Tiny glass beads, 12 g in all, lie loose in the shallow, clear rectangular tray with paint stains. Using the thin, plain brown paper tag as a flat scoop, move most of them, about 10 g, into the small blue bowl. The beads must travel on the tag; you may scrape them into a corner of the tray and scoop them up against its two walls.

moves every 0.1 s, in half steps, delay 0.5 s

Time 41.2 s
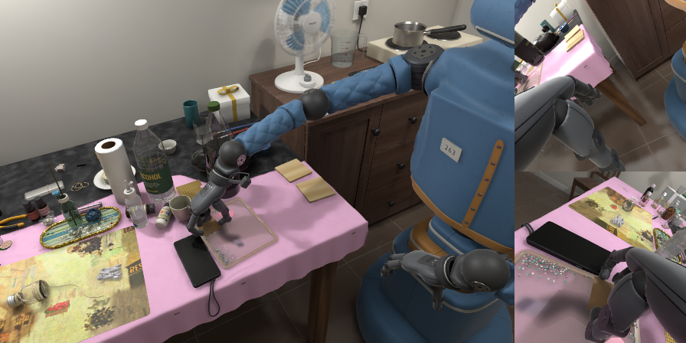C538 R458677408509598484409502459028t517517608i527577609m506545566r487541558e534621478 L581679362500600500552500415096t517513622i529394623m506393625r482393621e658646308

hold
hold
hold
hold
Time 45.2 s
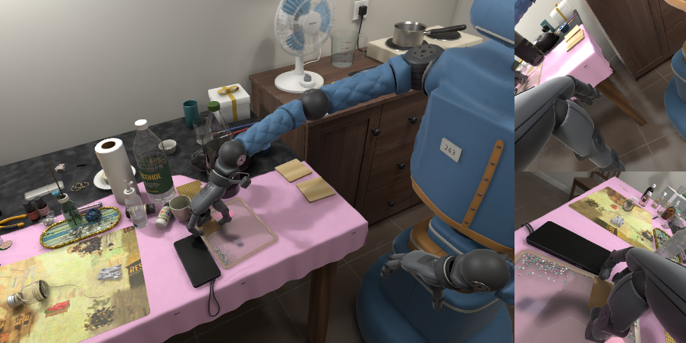C538 R458677408509598484409502459028t517517608i527577609m506545566r487541558e534621478 L581679363500600500552500415096t517513622i529394623m506393625r482393621e658646308

hold
hold
hold
hold
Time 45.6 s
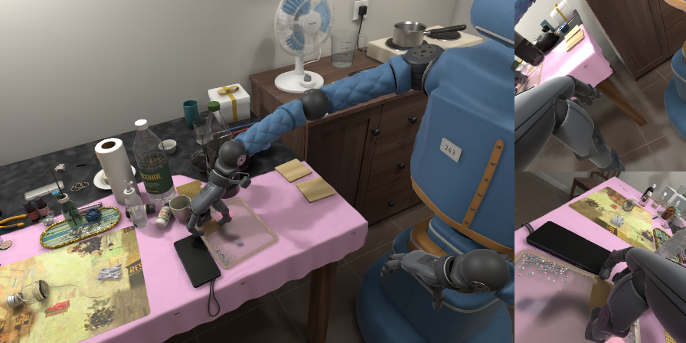C538 R458677408509598484409502459028t517517608i527577609m506545566r487541558e534621478 L581679363500600500552500415096t517513622i529394623m506393625r482393621e658646308

hold
hold
R504496501503500503500
R504496501509500505500
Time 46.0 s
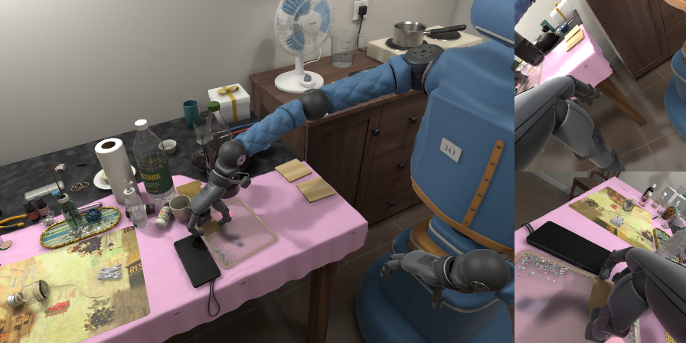C538 R458677408509598484409502459028t517517608i527577609m506545566r487541558e534621478 L581679363500600500552500415096t517513622i529394623m506393625r482393621e658646308

R506494500514500509500
R507494498514500512500
R508494496509500508500
R510494498
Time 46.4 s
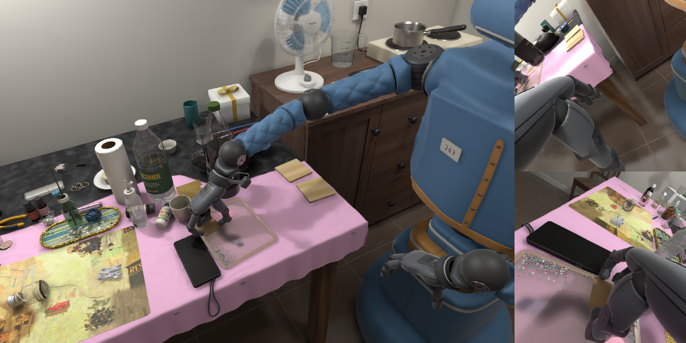C538 R458677409508599485409502459028t517517608i527577609m506545566r487541558e534621478 L581679363500600500552500415096t517513622i529394623m506393625r482393621e658646308

R510492495
R508492496
R510492495
R508494496498500499500
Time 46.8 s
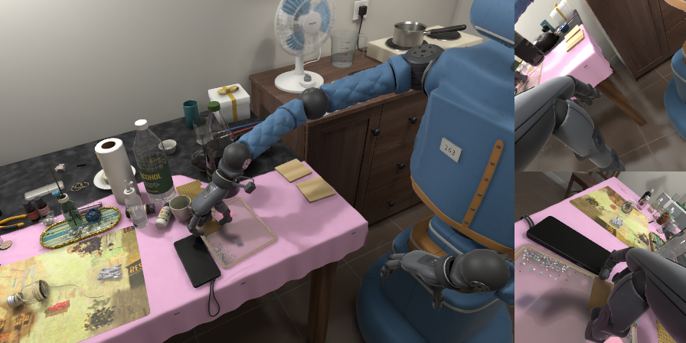C538 R458677408502600494409499459028t517517608i527577609m506545566r487541558e534620478 L581679363500600500552500415096t517513622i529394623m506393625r482393621e658646308

R508494496
R508494496
hold
hold
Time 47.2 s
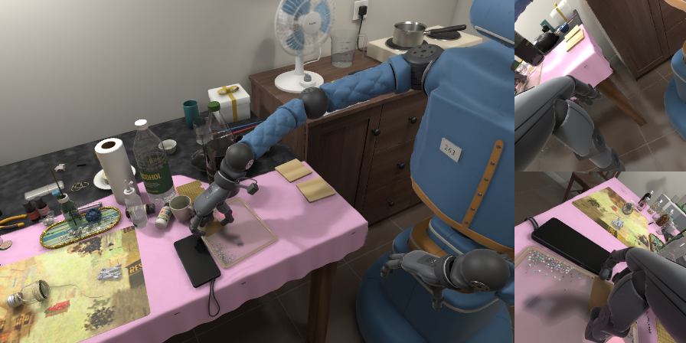C538 R460676407502600494409499459028t517517608i527577609m506545566r487541558e534619478 L581679363500600500552500415096t517513622i529394623m506393625r482393621e658646308

hold
hold
R507496501
R510496501
